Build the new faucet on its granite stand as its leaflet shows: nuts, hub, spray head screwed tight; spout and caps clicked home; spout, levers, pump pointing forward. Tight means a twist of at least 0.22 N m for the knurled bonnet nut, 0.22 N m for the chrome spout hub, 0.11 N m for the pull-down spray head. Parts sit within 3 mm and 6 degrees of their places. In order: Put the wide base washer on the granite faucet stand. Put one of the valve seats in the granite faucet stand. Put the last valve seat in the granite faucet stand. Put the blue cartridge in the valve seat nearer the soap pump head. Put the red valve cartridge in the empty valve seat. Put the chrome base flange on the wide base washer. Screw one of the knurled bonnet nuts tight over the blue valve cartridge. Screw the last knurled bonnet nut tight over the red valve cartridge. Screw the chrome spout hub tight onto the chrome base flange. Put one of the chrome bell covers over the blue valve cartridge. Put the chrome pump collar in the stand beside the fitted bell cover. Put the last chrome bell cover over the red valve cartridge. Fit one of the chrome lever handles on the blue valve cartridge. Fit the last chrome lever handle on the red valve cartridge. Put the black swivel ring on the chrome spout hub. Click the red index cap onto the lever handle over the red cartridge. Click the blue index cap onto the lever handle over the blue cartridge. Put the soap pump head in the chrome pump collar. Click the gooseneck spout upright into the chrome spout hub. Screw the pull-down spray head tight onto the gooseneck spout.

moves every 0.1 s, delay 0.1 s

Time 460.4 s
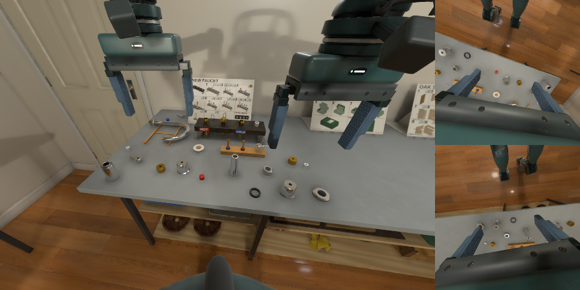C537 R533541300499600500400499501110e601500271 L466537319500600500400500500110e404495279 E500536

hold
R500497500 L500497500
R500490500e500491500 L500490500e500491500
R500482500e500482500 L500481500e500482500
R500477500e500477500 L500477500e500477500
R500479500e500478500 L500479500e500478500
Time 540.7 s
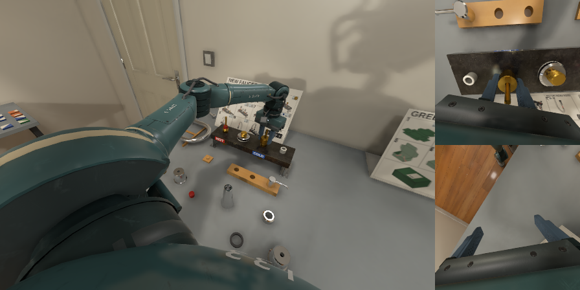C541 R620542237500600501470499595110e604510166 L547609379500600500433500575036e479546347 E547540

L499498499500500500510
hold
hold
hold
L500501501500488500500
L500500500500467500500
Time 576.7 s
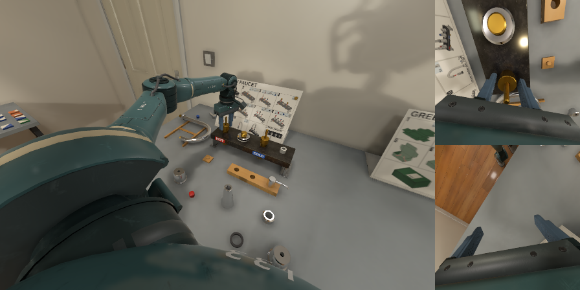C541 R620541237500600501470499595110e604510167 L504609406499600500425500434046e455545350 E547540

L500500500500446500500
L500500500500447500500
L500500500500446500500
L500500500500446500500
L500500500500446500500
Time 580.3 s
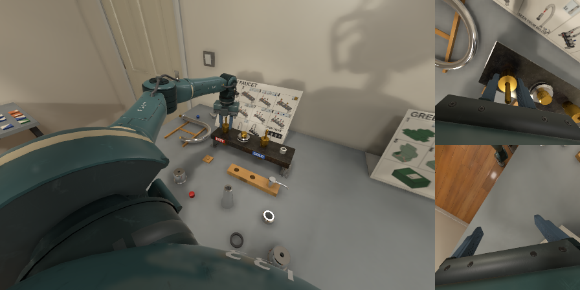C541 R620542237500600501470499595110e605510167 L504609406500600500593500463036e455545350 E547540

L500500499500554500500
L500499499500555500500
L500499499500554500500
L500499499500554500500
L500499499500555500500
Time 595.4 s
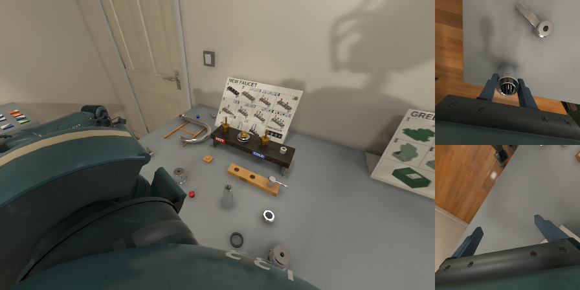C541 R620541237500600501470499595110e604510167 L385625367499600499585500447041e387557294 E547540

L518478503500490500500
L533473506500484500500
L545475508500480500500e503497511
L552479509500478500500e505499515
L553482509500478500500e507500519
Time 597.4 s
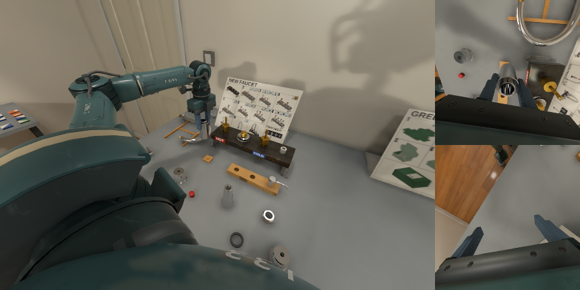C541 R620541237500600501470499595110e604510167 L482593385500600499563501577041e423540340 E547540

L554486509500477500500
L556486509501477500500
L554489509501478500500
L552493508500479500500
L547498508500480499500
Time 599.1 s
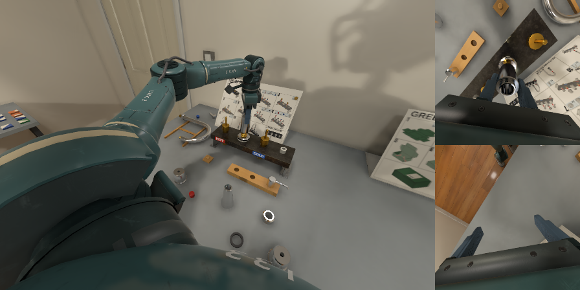C541 R620542237500600501470499595110e604510167 L526592393501600500504500600041e464536349 E547540

L499509500
L500508500
L500508500
hold
L500501500
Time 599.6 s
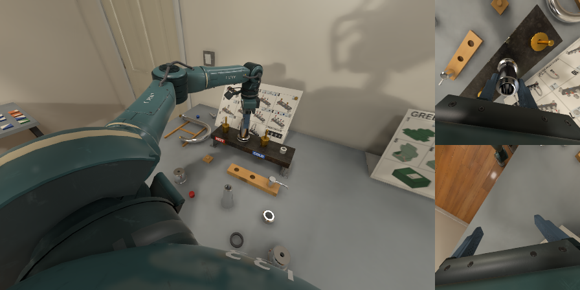C541 R620542237500600501470499595110e604510167 L526597393501600500504500600041e464538349 E547540

hold
hold
L500501500500523500500e499498499
L500501500500546500500
L500500500501556500500
L500500500501556500500
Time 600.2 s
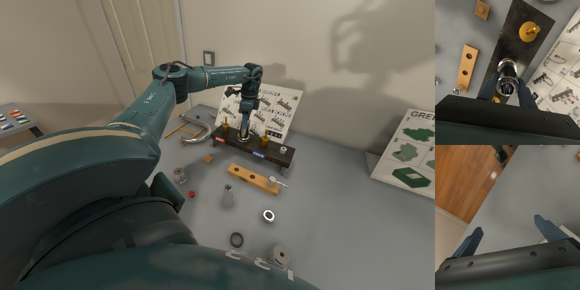C541 R620541237500600501470499595110e604510167 L526597393501600500544500590041e464537349 E547540

L500500500501557500500
L500500500501557500500
L500500500501556500500
L500500500501557499500
L500500500501557499500e498499500
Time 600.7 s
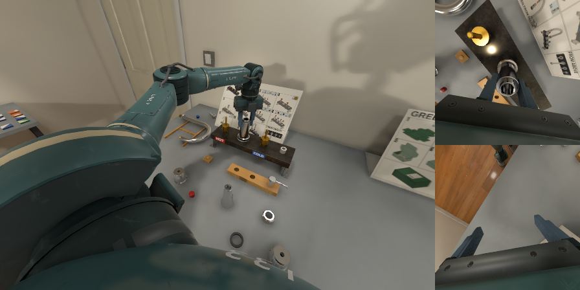C541 R620541237500600501470499595110e604510167 L526597393500600499600500509041e465539349 E547540

L500500500501557499500
L500500500501556499500
L500500500500557499500
L500500500500557499500
L499500500500557499500
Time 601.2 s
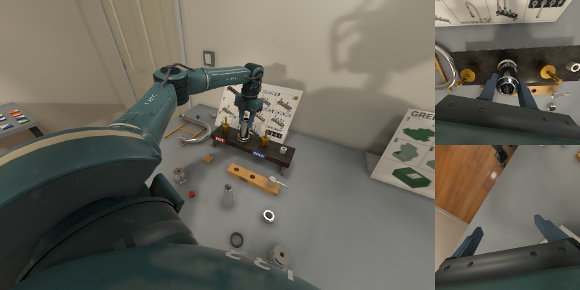C541 R620541237500600501470499595110e604510167 L526597393499600500559500419041e465539349 E547540

L499500500500557499500
L499500500500557499500
L500500500500556499500e499498500
L500500500500556499500
L500500500500556500500
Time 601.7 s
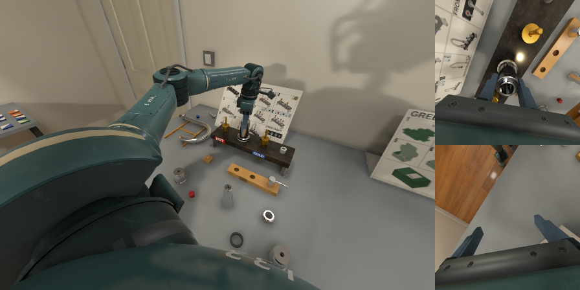C541 R620541237500600501470499595110e604510167 L526597393500600500461500408041e464540350 E547540

L499500500500556500500
L499500500500558500500
L499500500500557500500
L500500501500557500500
L500500501500557499500
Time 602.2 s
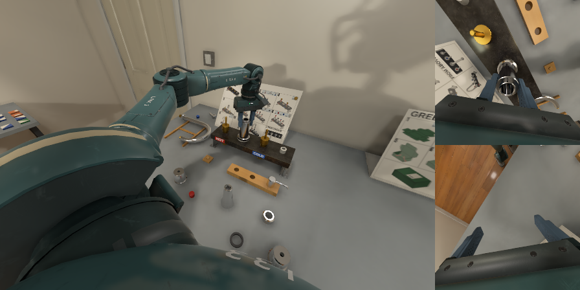C541 R620542237500600501470499595110e604510167 L526597393500600500401500485041e464540350 E547540

L500500501500557499500
L500499500500553499500
L500499500500534499500
L500499500500514499500e499496500
hold
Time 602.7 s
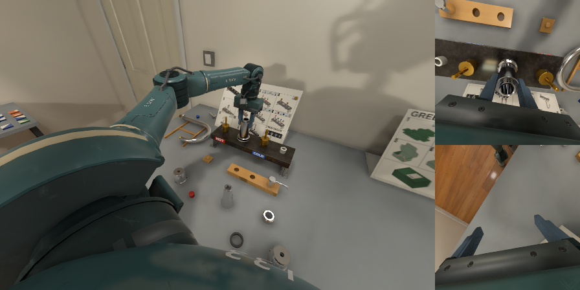C541 R620542237500600501470499595110e604510167 L526598393500600500422500562041e464541350 E547540

hold
hold
L500500500500500499511
hold
hold
L500501500
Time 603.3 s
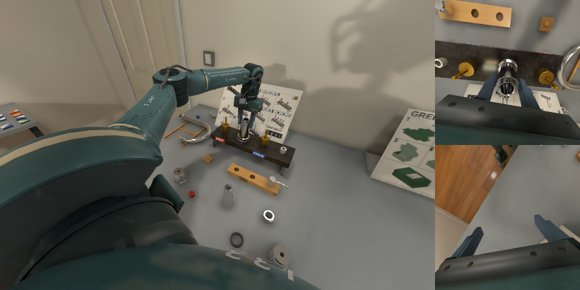C541 R620541237500600501470499595110e604510167 L526597393500600500422500563050e464540350 E547540

L500501500500496500500
L500500500500478500500
L500500500500458500500
L500500500500447500500
L500500500500445500500
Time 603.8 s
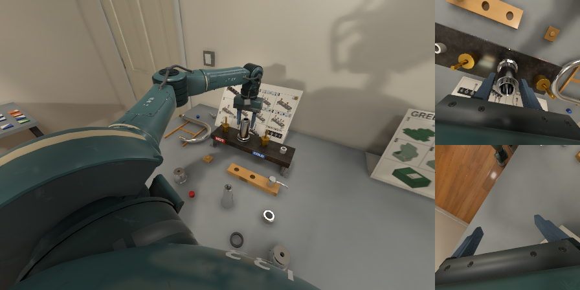C541 R620541237500600501470499595110e604510167 L526597393500600500407500536052e464540350 E547540

L500500500499445500500
L500500500499445500500
L500500500500445500500
L500500500500446500500
L500500500500445500500e501495500
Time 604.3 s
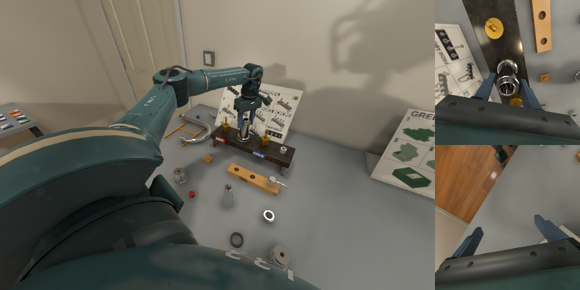C541 R620541237500600501470499595110e604510167 L526597393500600500419500442052e464540350 E547540

L500500500500445500500
L500499500500445500500
L500500500499445500500
L500500500499445500500
L500500500500445500500
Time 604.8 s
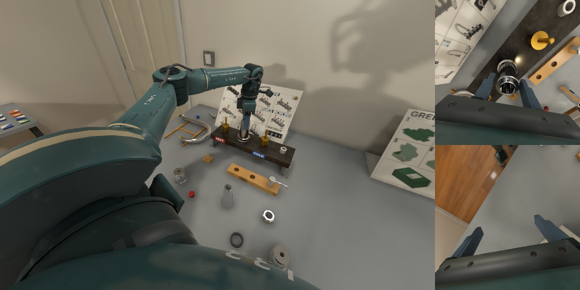C541 R620541237500600501470499595110e604510167 L525598393500600500504500400052e464539350 E547540

L500500500500445500500
L500500500500445500500
L500500500500445500500
L500500500500446500500
L500500500500445500500e500497500
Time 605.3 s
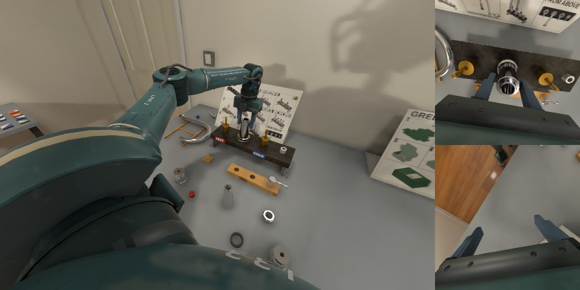C541 R620541237500600501470499595110e604510167 L526598393500600500586500449052e464539350 E547540

L500500500500446500500
L501500500499445500500
L500500500499445500500
L500500500500445500500
L500500500500448500500
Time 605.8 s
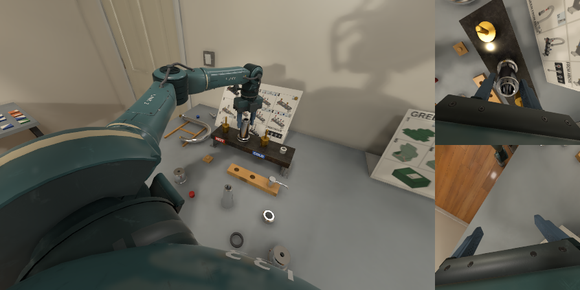C541 R620542237500600501470499595110e604510167 L526598393501600500590499544052e464539349 E547540

L500500500500467500500
hold
hold
L500500500499500500492
hold
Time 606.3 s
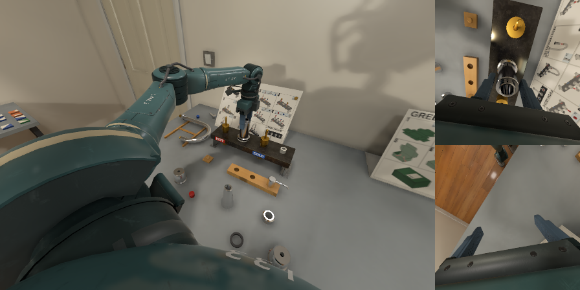C541 R620542237500600501470499595110e604510167 L526598393501600500558499581052e464539349 E547540

hold
hold
hold
L500500500501500500492
L500500500500500500492
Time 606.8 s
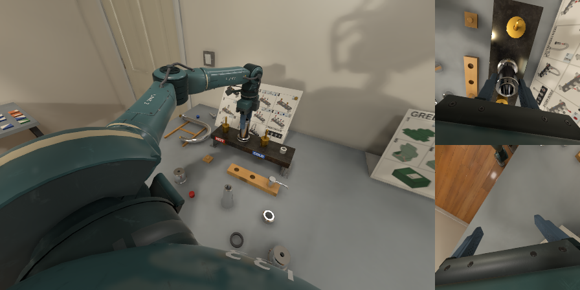C541 R620542237500600501470499595110e604510167 L526598393501600500558500581044e464539349 E547540

L500500500500500500500
L500500500500504500500
L500500500500522500492e500496499
L500500500501542500500
L500500500501553500500
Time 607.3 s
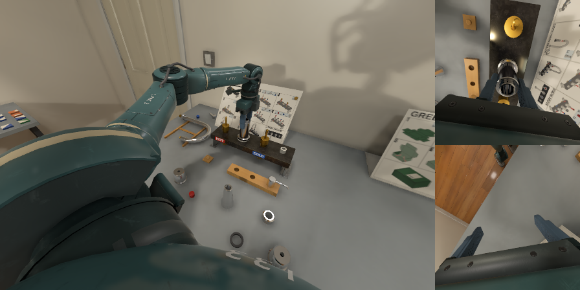C541 R620541237500600501470499595110e604510167 L526598393501600499568500574041e465538349 E547540

L500500500501554500500
L500500500501555499500
L500500500501556499500
L500500500501555499500
L500499500501555499500
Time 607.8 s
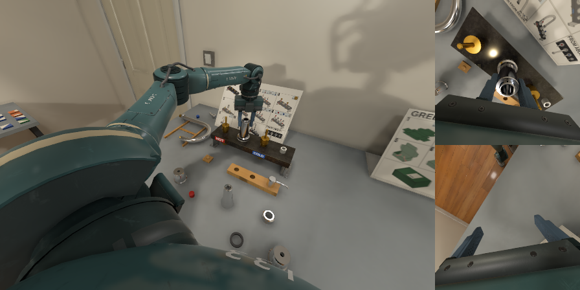C541 R620541237500600501470499595110e604510167 L526598393500600499599500485041e465539349 E547540

L500499500500554499500
L499499500500555499500
L499499500500555499500
L499499500500554499500e498498500
L499499500500555500500
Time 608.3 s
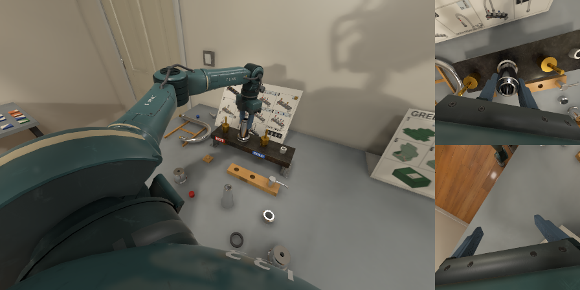C541 R620541237500600501470499595110e604510167 L526598393500600500542500409041e464540349 E547540

L499499500500555500500
L499499500500554500500
L499499500500554500500
L499499501500555500500
L499499501500555500500
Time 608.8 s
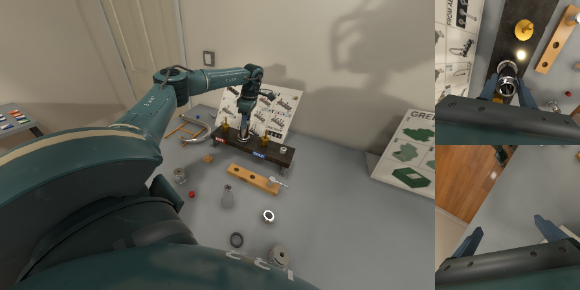C541 R620542237500600501470499595110e604510167 L526598393500600500447500415041e464540350 E547540

L499499501500555500500
L499499501500555500500
L499499501500554500500
L499499501500554499500e499497500
L500499501500555499500
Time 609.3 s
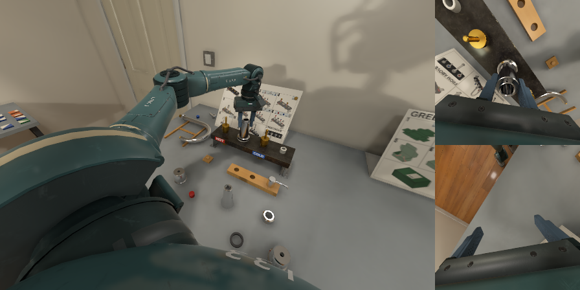C541 R620542237500600501470499595110e604510167 L526598393500600500400500498041e464541350 E547540

L500499501501552499500
L500499501501533499500
hold
hold
hold
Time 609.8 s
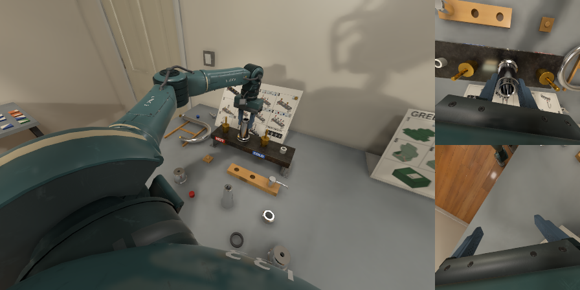C541 R620541237500600501470499595110e604510167 L526598393500600500422500563041e464541350 E547540

L500499501500500499510
hold
hold
hold
L500500499500488500500
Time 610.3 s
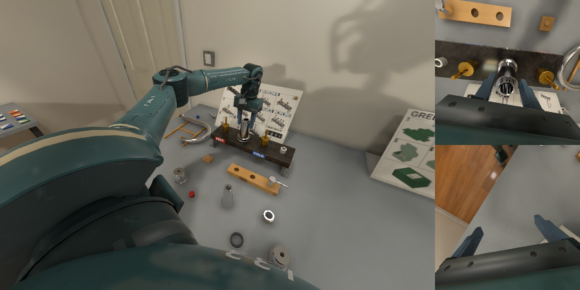C541 R620541237500600501470499595110e604510167 L526598393501600500422500563051e464540350 E547540

L500500499500467500500
L500500500500451500500
L500500501499446500500
L500500500499446500500
L500500500500445500500
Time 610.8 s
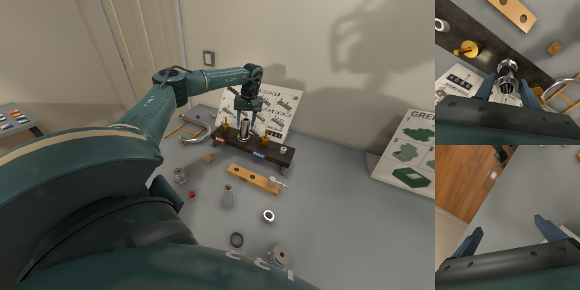C541 R620541237500600501470499595110e604510167 L526597393501600500400501508051e464541350 E547540

L500500500500445500500
L500500500500445500500e501496500
L500500500499445500500
L500500500499446500500
L500500499499445500500
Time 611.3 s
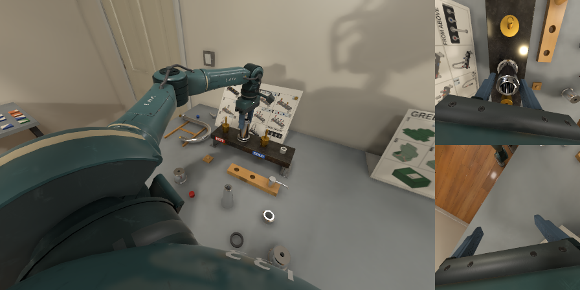C541 R620541237500600501470499595110e604510167 L526597393500600500439500421051e464540350 E547540

L500500499500445500500
L500500500500446500500
L500500500500446500500
L500500500500446500500
L500500500500445500500e500497500
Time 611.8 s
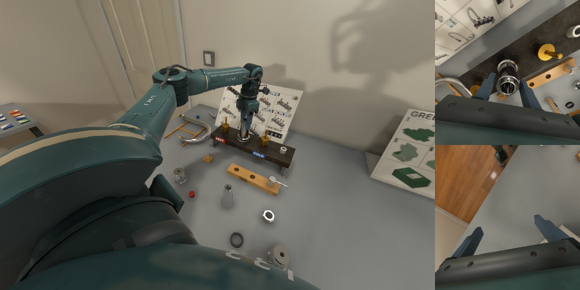C541 R620541237500600501470499595110e604510167 L526597393500600500533500406051e464540350 E547540

L500500500499445500500
L500500500499446500500
L500500500500445500500
L500500500500445500500
L500500500500445500500
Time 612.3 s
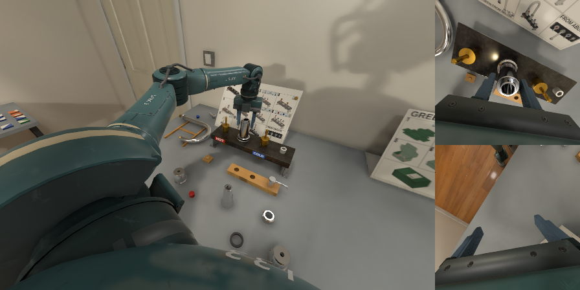C541 R620541237500600501470499595110e604510167 L526598393501600500597499476051e464539350 E547540

L500500500499446500500e502495500
L500500500499446500500
L500499500500445500500
L500500500500456500500
L500500500500477500500
